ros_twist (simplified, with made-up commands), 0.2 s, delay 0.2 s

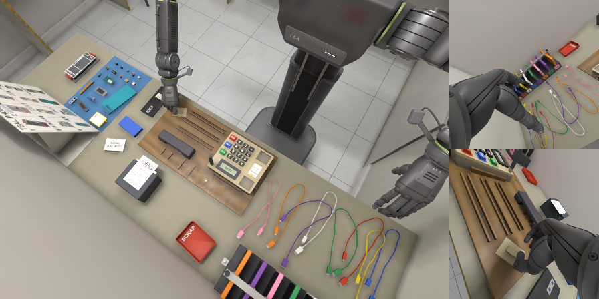R 415 -381 866, 0 0 -100, 86 51 0, 12, tips 15 22 90, 14 57 92, 5 36 63, -8 34 55, -18 33 50. L 423 331 1208, 0 0 -100, -100 0 0, 81, tips 13 10 103, 18 -89 104, 3 -90 105, -11 -90 102, -24 -88 86. Base. Camera 711 111 1738, -28 -23 -93, -58 81 -3

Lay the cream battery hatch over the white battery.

right_twist: {linear: {x: -0.001, y: 0.000, z: -0.022}, angular: {x: 0.00, y: 0.00, z: 0.00}}
right_gripper: {position: 0.012}
right_thumb: {thumb_x: 0.000, thumb_y: 0.000, thumb_z: 0.000}
right_index: {index_x: 0.000, index_y: 0.000, index_z: 0.000}
right_middle: {middle_x: 0.000, middle_y: 0.000, middle_z: 0.000}
right_ring: {ring_x: 0.000, ring_y: 0.000, ring_z: 0.000}
right_little: {little_x: 0.000, little_y: 0.000, little_z: 0.000}
left_twist: {linear: {x: 0.000, y: 0.000, z: 0.000}, angular: {x: 0.00, y: 0.00, z: 0.00}}
left_gripper: {position: 0.081}
left_thumb: {thumb_x: 0.000, thumb_y: 0.000, thumb_z: 0.000}
left_index: {index_x: 0.000, index_y: 0.000, index_z: 0.000}
left_middle: {middle_x: 0.000, middle_y: 0.000, middle_z: 0.000}
left_ring: {ring_x: 0.000, ring_y: 0.000, ring_z: 0.000}
left_little: {little_x: 0.000, little_y: 0.000, little_z: 0.000}
cmd_vel: {linear: {x: 0.000, y: 0.000}, angular: {z: 0.00}}
